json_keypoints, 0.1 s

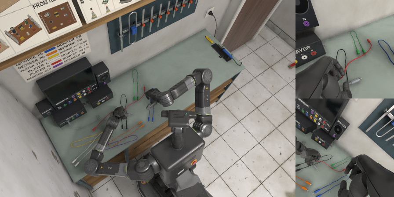R 399 -41 328, 0 0 -100, 100 0 0, 8, tips 18 31 106, 18 64 108, 7 43 74, -10 40 66, -22 39 60. L 520 73 31, -16 -48 -86, -95 31 0, 8, tips 18 -30 106, 18 -63 107, 6 -44 74, -10 -40 66, -22 -39 60. Base. Camera -49 393 1604, 33 -30 -89, -58 -81 6
{"right": {"points": [399.5, -41.3, 447.7, 385.3, -41.2, 327.7, 413.3, -41.2, 327.7], "thumb": [17.5, 30.6, 106.2], "index": [18.0, 63.8, 108.0], "middle": [6.6, 43.3, 74.3], "ring": [-9.9, 40.1, 66.4], "little": [-21.6, 39.1, 59.9]}, "left": {"points": [539.0, 130.9, 134.8, 507.0, 77.6, 31.2, 533.8, 68.9, 31.2], "thumb": [17.5, -30.3, 106.2], "index": [17.8, -63.4, 107.5], "middle": [6.2, -43.7, 74.2], "ring": [-9.8, -40.2, 65.9], "little": [-21.6, -38.9, 59.9]}, "base": [0.0, 0.0, 0.000]}

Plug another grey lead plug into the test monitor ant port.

{"right": {"points": [399.6, -41.2, 447.7, 385.3, -41.2, 327.7, 413.6, -41.2, 327.6], "thumb": [17.6, 30.9, 105.9], "index": [18.1, 63.9, 108.1], "middle": [6.6, 43.3, 74.5], "ring": [-9.9, 40.2, 66.5], "little": [-21.3, 39.1, 59.5]}, "left": {"points": [535.1, 123.7, 129.0, 504.1, 70.5, 24.9, 531.7, 62.2, 25.0], "thumb": [17.6, -30.3, 106.2], "index": [17.7, -63.5, 107.5], "middle": [6.6, -43.8, 74.2], "ring": [-9.8, -40.2, 66.6], "little": [-21.4, -39.0, 60.0]}, "base": [-0.1, 0.0, 0.000]}
